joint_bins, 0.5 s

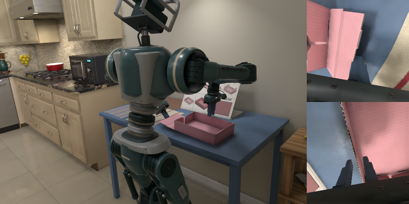R joints 81 17 -100 79 86 -71 -27, 490 -26 893, -1 9 -100, -100 0 1, 26. L joints 53 64 -88 94 118 -46 5, 392 234 824, 0 -65 -76, 0 76 -65, 0. Torso joints 454. Base. Camera -672 -778 1374, 65 70 -28, 72 -69 -7

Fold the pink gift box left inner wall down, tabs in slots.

128 154 130 174 124 142 147 59 127 127 128 127 128 128 127 0 129 128 128 128
